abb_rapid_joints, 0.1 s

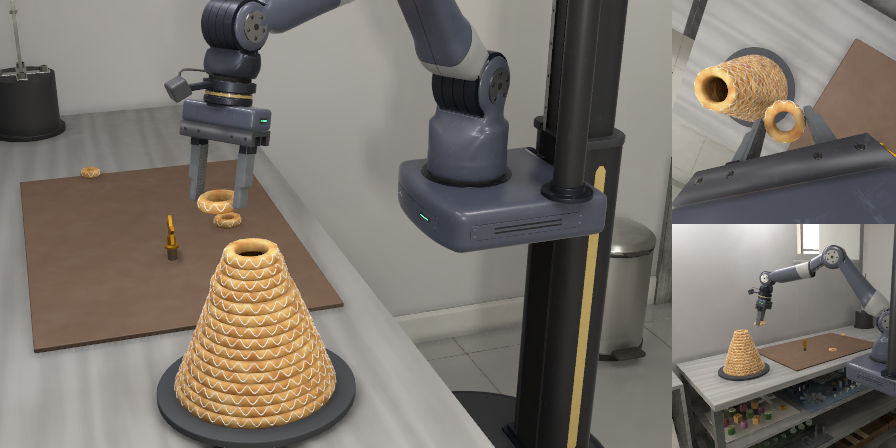R joints -33 46 52 3 67 -13, 583 348 238, 18 18 -97, 71 -71 0, 57. Torso joints 526. Base. Camera 808 1578 725, -28 -88 -39, -95 30 0
MoveAbsJ [-32.6,46.3,52.3,3.3,66.8,-13.5], vmax, fine, tool0;
g_MoveTo 57.0;
Set_torso [526.5];
Set_base [0.0,0.0,0.0];

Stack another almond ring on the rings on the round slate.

MoveAbsJ [-38.1,51.2,40.9,1.9,72.8,-7.5], vmax, fine, tool0;
g_MoveTo 47.2;
Set_base [0.0,-0.3,0.0];
